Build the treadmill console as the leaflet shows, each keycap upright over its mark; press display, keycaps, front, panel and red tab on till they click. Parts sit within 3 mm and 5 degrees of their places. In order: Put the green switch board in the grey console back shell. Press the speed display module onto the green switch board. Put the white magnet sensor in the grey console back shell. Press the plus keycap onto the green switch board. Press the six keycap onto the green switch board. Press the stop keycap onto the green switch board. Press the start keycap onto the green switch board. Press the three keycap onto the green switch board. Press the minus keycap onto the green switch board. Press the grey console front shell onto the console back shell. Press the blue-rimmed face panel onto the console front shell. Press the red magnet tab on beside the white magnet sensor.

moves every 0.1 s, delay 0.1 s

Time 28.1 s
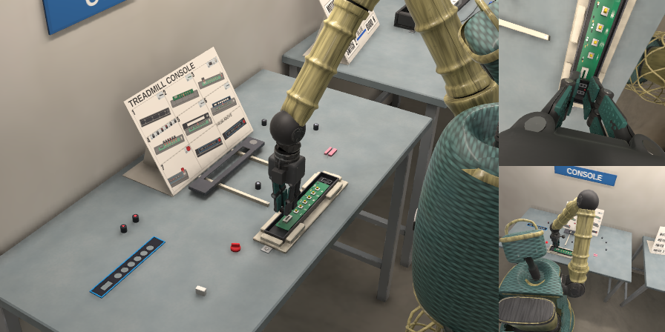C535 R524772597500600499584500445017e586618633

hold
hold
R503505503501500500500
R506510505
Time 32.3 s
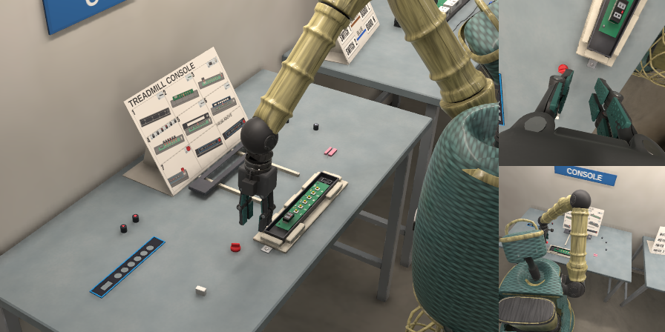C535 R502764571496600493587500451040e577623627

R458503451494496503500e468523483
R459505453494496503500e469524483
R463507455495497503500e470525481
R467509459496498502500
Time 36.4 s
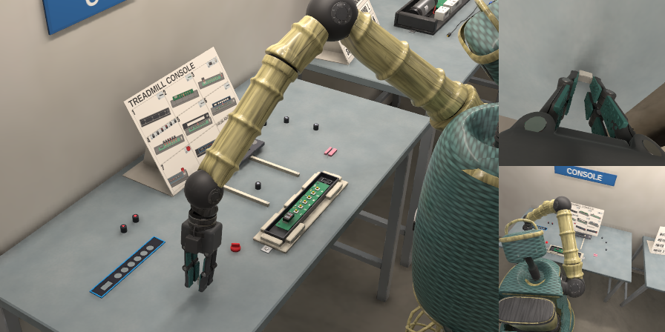C535 R472777537492598481591500458023e547648608

R526471533500501500500
R532475540
R536482547500502499500e533475540
R539487551e535478542
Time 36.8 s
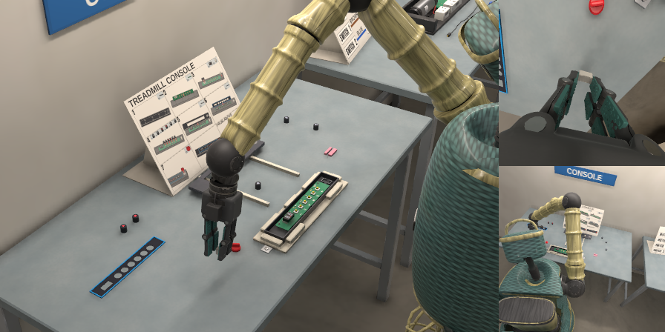C535 R484766552490598481590501456023e560635620

R541491553500502499500e537480541
R543494554501502499500e539482539
R543496554501503499500
R542498554
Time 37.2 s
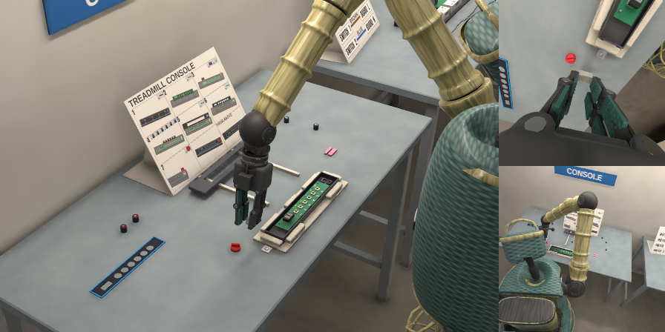C535 R502762575490598481588500453023e576626638

R542500553500502499500
R542501553500503499500
R542503554501503499500
R542504553
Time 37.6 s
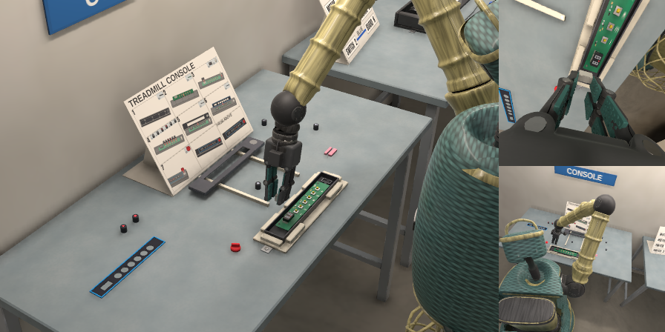C535 R520762598489598481586500450023e595621654

R541506552501502499500
R540507551501502499500
R537509548501502499500e541504529
R534510543e537506525
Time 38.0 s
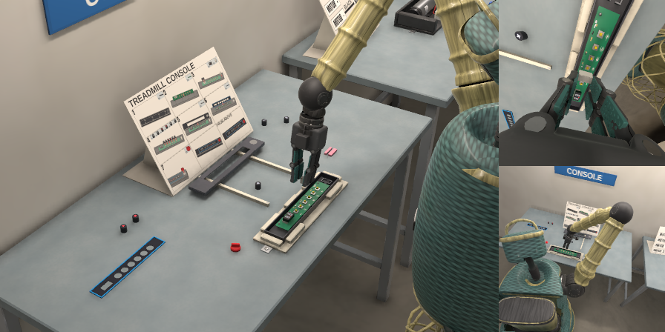C535 R538765621489598481585500447023e615621669

R529512536501501499500e529505518
R523512529e520504513
R517512521e511503508
R511512515e504502504
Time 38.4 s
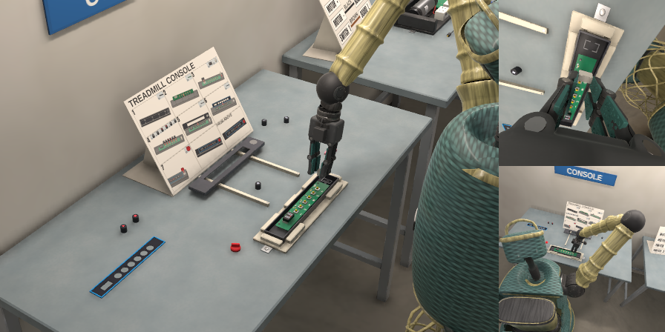C535 R550770635489598481584499446023e629624679

R506510509e499501501
R504507505501501500500e497500500
R502505502e497499499
Re497500499
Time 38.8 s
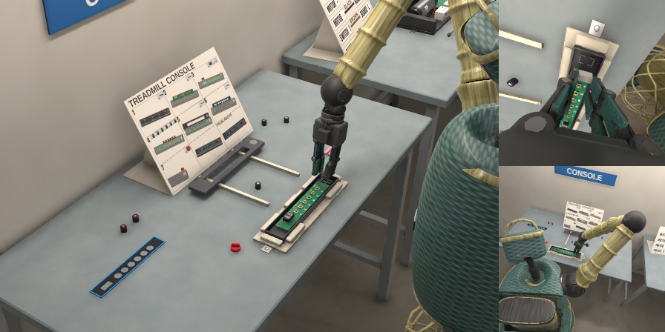C535 R553774639489598482584500445023e630625681

R500501500
hold
R500500499
hold
hold
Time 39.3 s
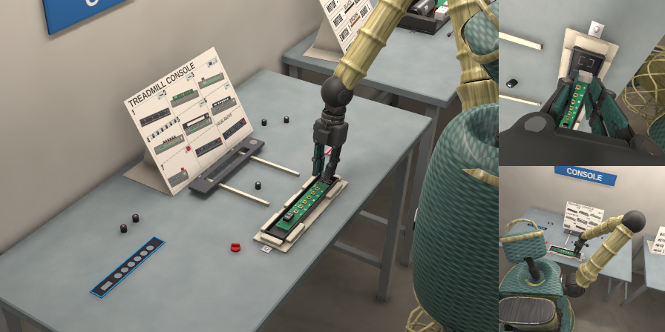C535 R553774639489598483584500445023e629625680

hold
R501501505495499501500
R503503509489499502500
R504505511486500502500
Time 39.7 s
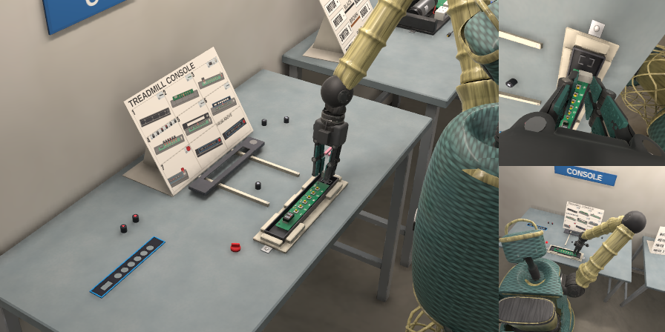C535 R553774640488597478584498446023e636633691

R503505509487500502500
R501504505488500502500
R501503503489500502500
R501504502493500502500
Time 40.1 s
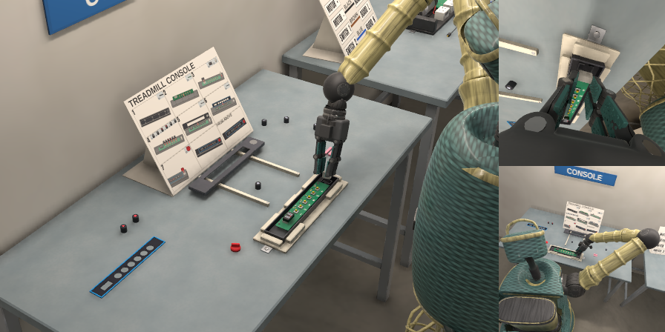C535 R554777644485591461584491447023e647648706

R501506502
R500505499
R499503498
R500501500
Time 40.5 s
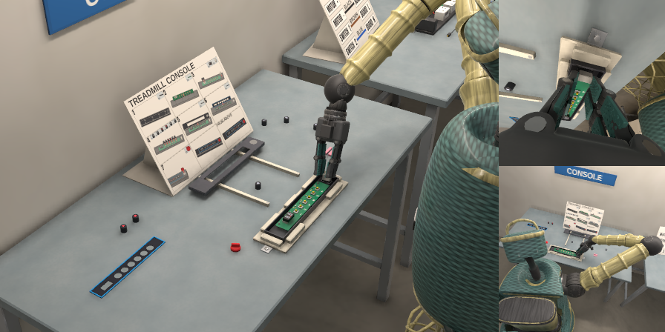C535 R555779645484588455584489448023e651656711

R500501503501500499500
R499502500508500498500e485484489
R499503495515500497500e469467475
R498504492519500497500e458457464
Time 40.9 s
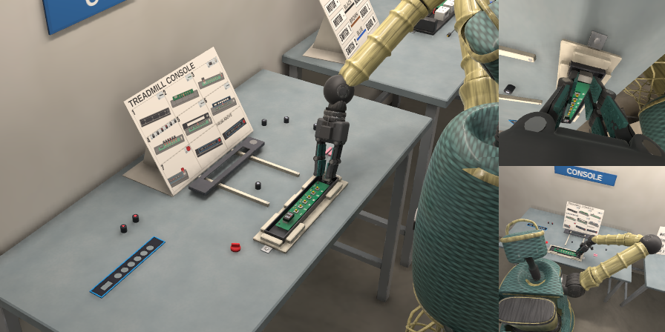C535 R555780645485590460584490447023e648653709

R498504492518500497500e458462462
R500503495511500499500e472477475
R500503498503500500500e489494493
R500502499e498502501
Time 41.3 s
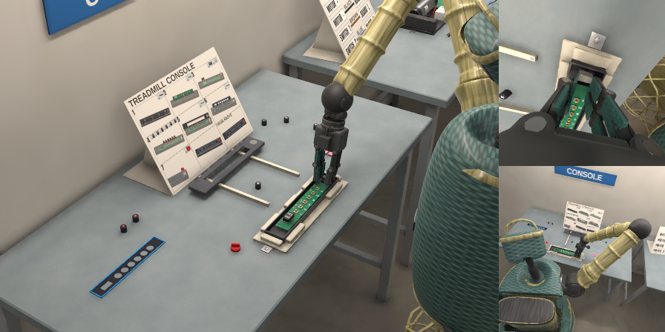C535 R554781642489598483584500446023e632638695

Re501503502
hold
hold
R499500499500499501510
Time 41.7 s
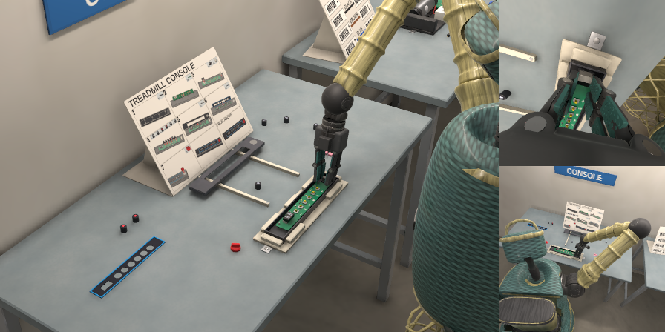C535 R554781642489598483584500446023e631638695

R499500499500499501505
R500500499499500500500
hold
hold
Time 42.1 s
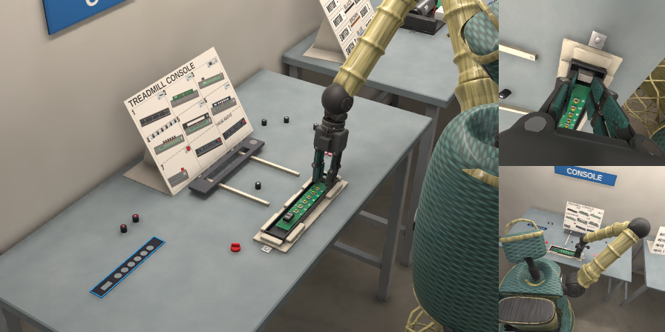C535 R554782642489598483584500446028e631638695

hold
hold
hold
R500497500
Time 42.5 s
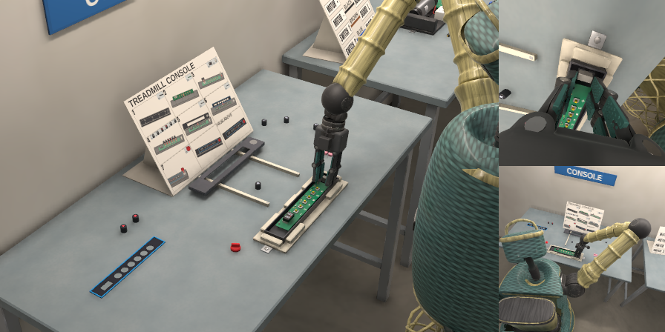C535 R554782642489598482584500446028e632638695

R500493500
R498487499
R494481499501498500500
R485477498501495500500
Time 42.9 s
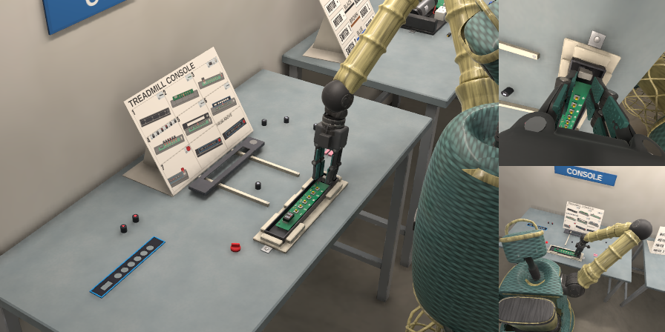C535 R554778642489598482584500446028e634638696

R475476498500493500500
R464479497499489500500e487513510
R455483497500486500500e473516510
R448490497500484500500
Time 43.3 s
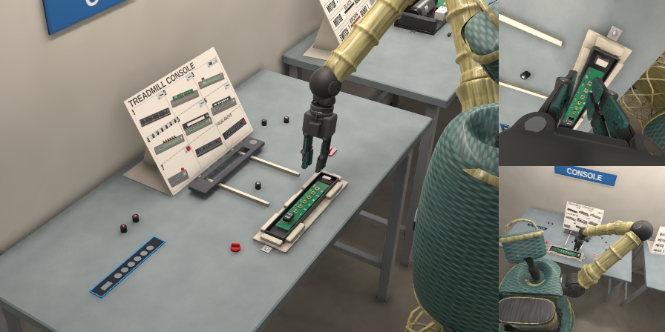C535 R541767641491598481591500459028e630642698

R445496496500483500500
R448503495500485500500
R454507496499487501500
R463509497499490501500
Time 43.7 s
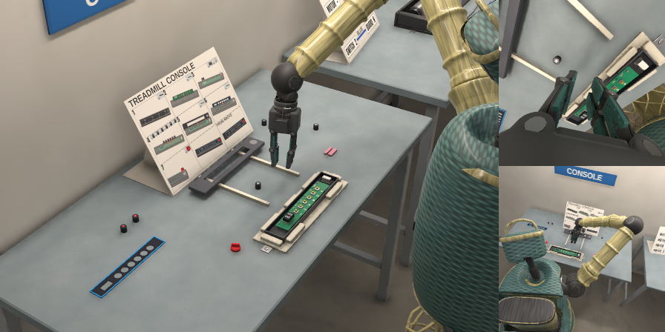C535 R521766640496598480598499479028e614647698

R472511497500492501500
R481512498
R488512498500498501500
R494510499e492508502
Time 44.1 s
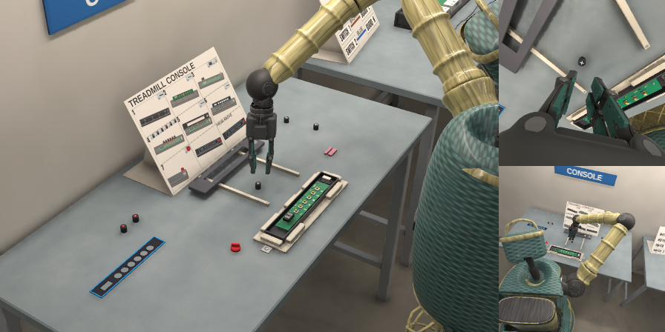C535 R508770639499598480600499491028e601652697

R497508500
R499504501
R500502500
hold
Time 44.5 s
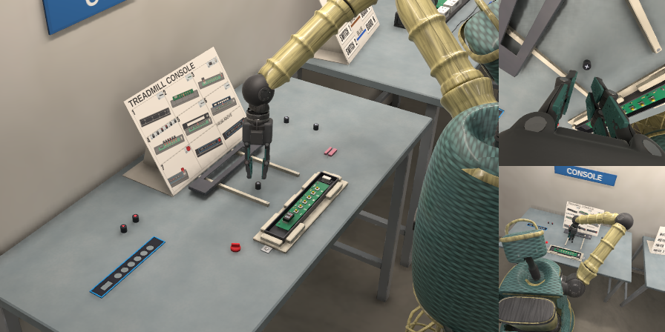C535 R506774639498598479600500492028e598654697

hold
hold
R501509501500500500506
R502518502500501500500
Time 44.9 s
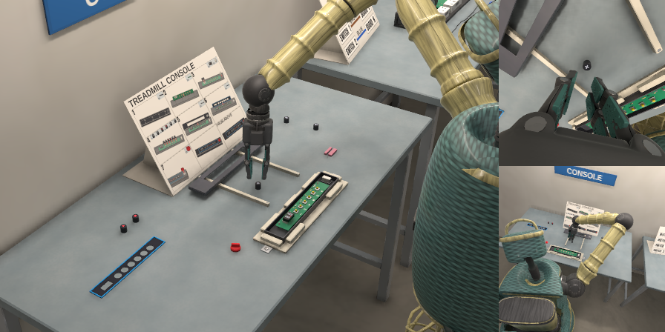C535 R506775639498598479600500492028e597655697

R501522502
R501520501
R500515500
R500510500
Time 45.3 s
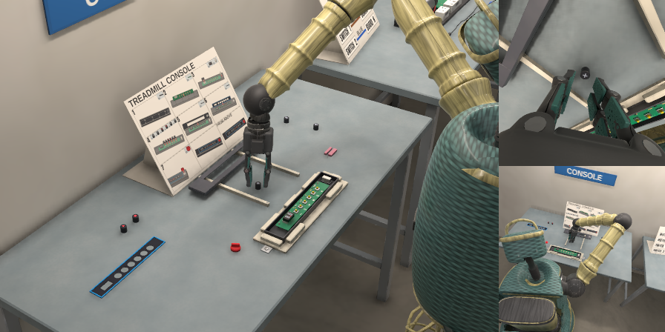C535 R506783640498598479600500491034e595657697

R500505500
hold
hold
hold
R500500499
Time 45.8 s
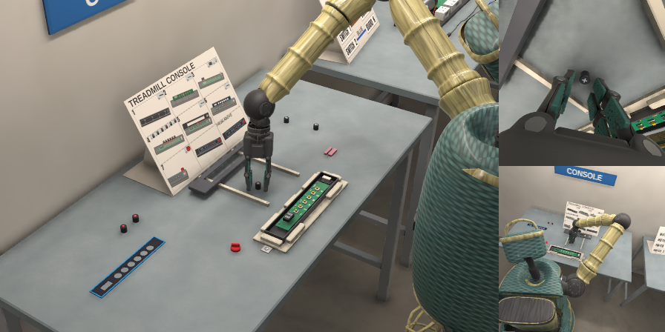C535 R506786640498598479600500491034e593658697

R500500499500500500466
hold
hold
hold
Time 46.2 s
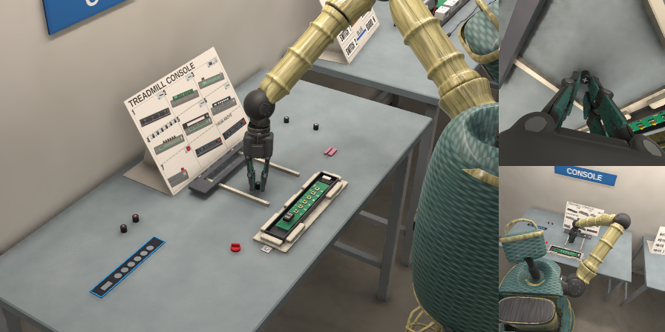C535 R506786640498598479600500491016e593658697

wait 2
R500496500
R501492500
R503484499500502500500
R506477498500503500500e515489500
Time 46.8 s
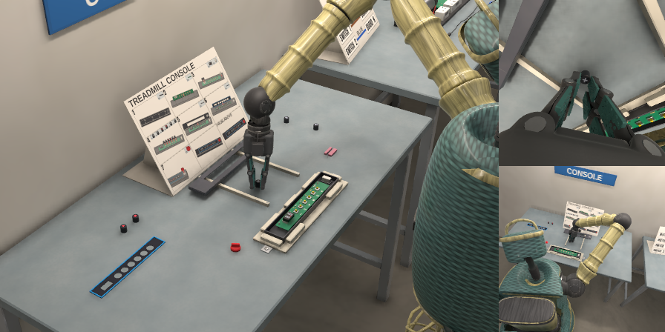C535 R507783640498598479600500490016e594658697

R513471495500506500500e522484499
R522469492500510500500e528477496
R534471489500514500500e535472493
R543477486500516499500e538469490
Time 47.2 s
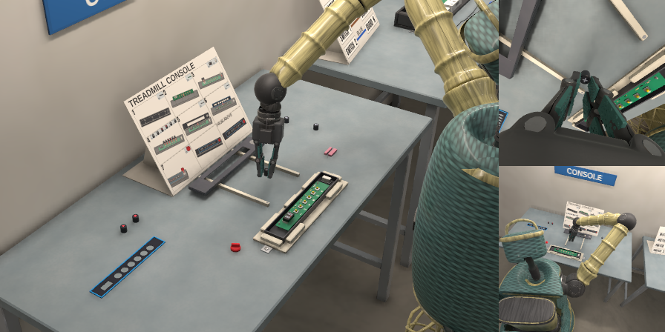C535 R514771637494598480598501478016e604650696

R549487485500517499500e536470487
R549497485500517499500e532471484
R544505487500515499500e523476483
R535509489500511499500e513481483
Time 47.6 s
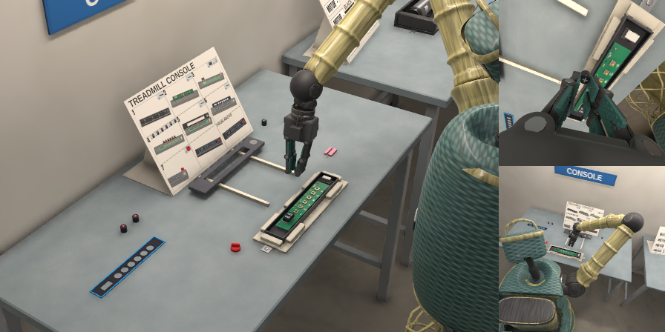C535 R535767631489598481589501454016e620636691

R524511493500507499500e503487487
R515512495500504499500e497492490
R509511497e494497494
R504508499e494499497
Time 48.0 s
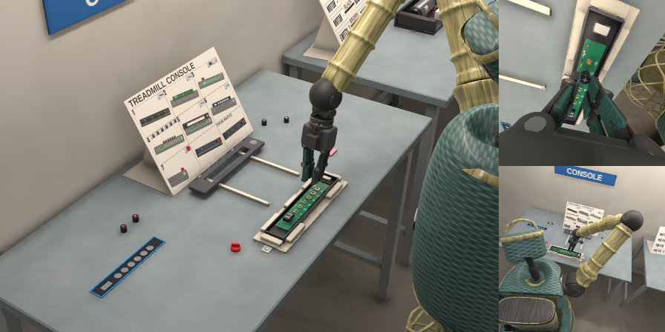C535 R544772628488598482584500446016e623630685

R501505499e495500498
R500503499e497500499
R500501499e499500499
Re499500500
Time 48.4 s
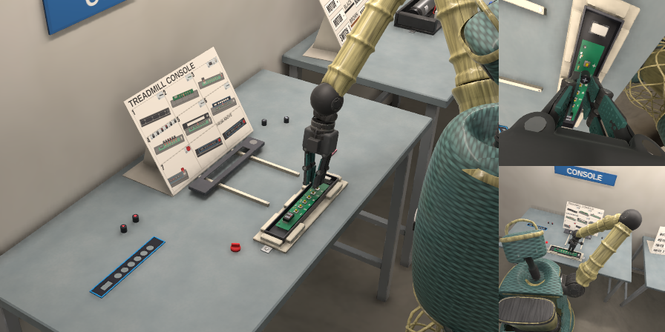C535 R545774628489598482584500446016e621630684

hold
hold
R502502503
R503503506
R503504506
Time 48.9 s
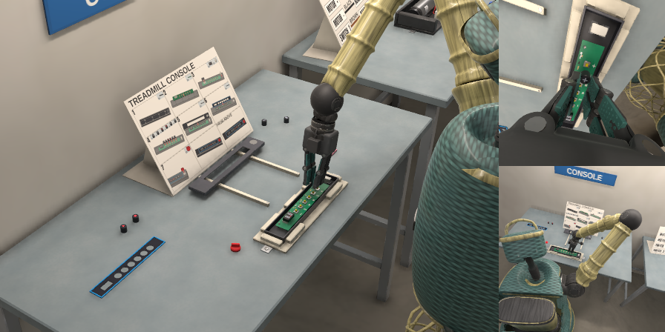C535 R545774628489598482584500446016e621630684

R502505505501500500500
R502505502
R501505500
R500505500
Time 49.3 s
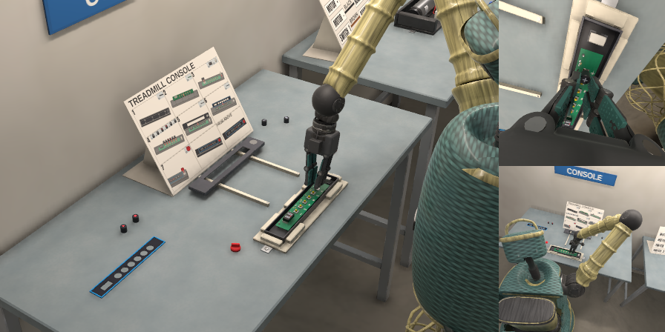C535 R546776630489598483584500446016e620630684

R500505500
R500504500
R500504500
R500505500
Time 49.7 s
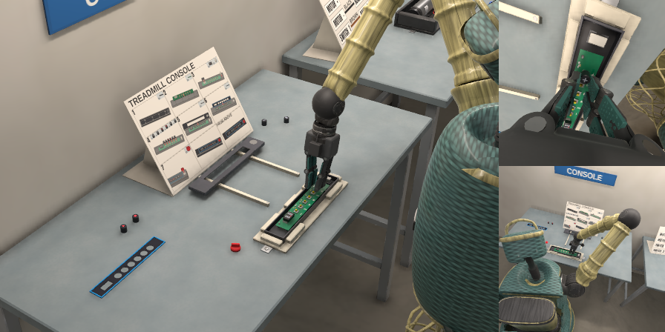C535 R546778630489598483584500446016e618630683

R500505500
hold
hold
R500502500
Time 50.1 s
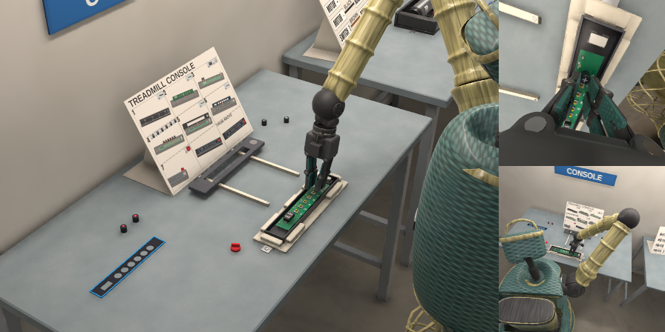C535 R546779630489598483584500446016e617630683

R500500500
hold
R500500499
hold
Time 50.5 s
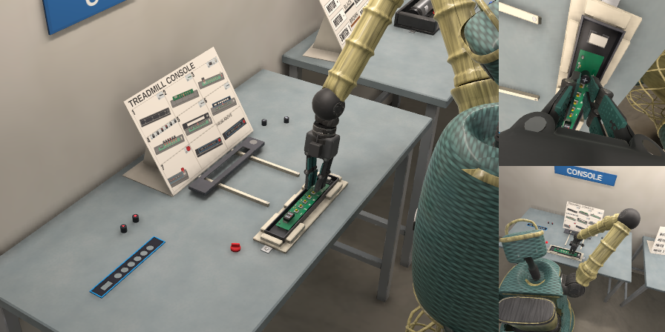C535 R546779631489598483584500446016e618631683

hold
R500499500500500500514
hold
hold
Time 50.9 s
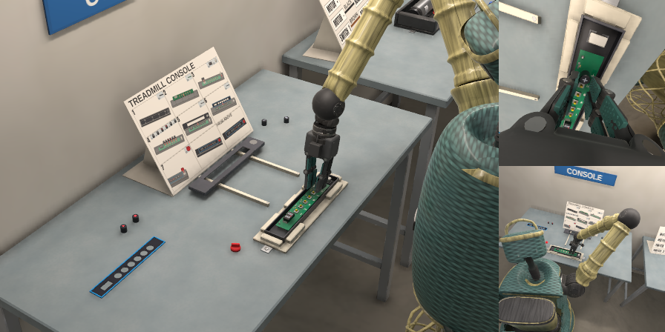C535 R546779630489598483584500446029e618630683

hold
hold
hold
R500496500500500500504e505502504
R500493500e509502505
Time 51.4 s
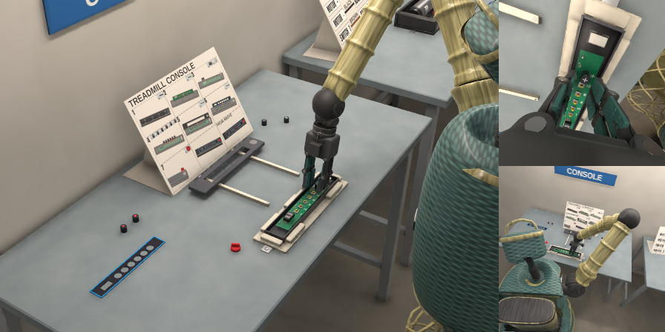C535 R546778630489598483584500446030e618630683

R500488505500502500500e516501506
R500484510500504500500
R501481517500508500500
R502481525500513500500
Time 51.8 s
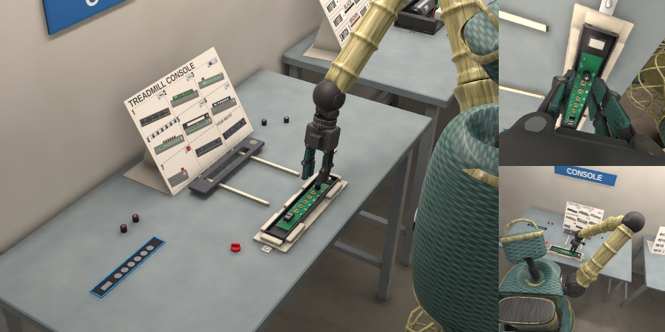C535 R546773634488598483581500442034e625631686

R502483532500519500500
R502486537500525500500
R502490539501530500500e520483482
R503493540501533500500e511479475
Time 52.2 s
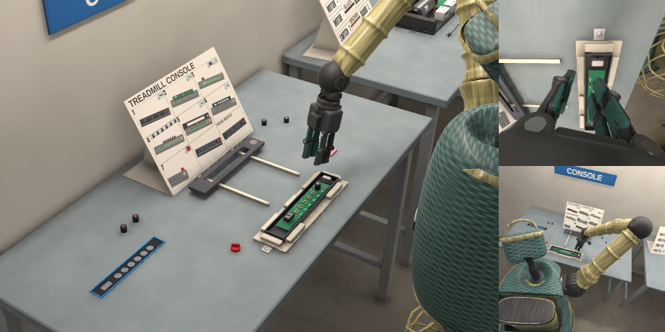C535 R547766649483598487559500419034e639627685

R503495540501535499500e503476468
R503496540501536499500
R502498539501535500500
R502498540501535500500
